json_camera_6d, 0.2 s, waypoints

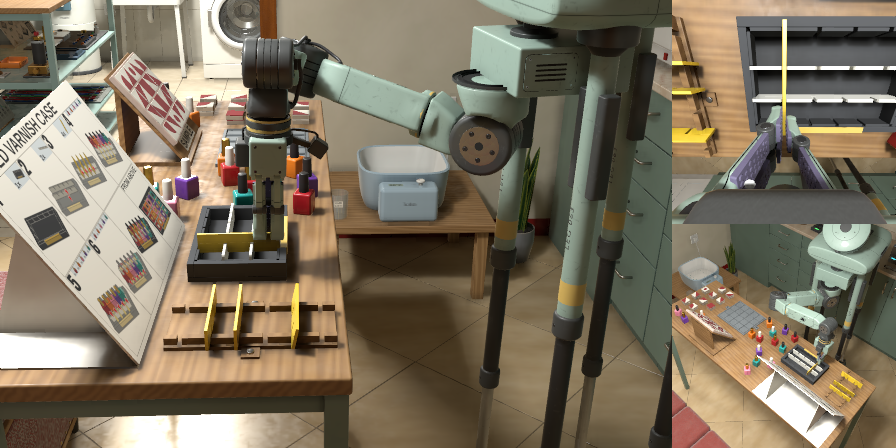R -101 5 1226, -3 92 40, -4 -40 92, 3. Base. Camera 562, 1 -92 -40
{"arm": {"position": [-0.101, 0.005, 1.226], "rotation": [-0.999, -0.011, -0.052, -0.044, -0.397, 0.917], "gripper": 0.003}, "base": [0.000, 0.000, 0.000]}

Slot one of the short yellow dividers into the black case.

{"arm": {"position": [-0.101, 0.011, 1.229], "rotation": [-0.999, -0.008, -0.052, -0.044, -0.396, 0.917], "gripper": 0.000}, "base": [0.000, 0.000, 0.000]}
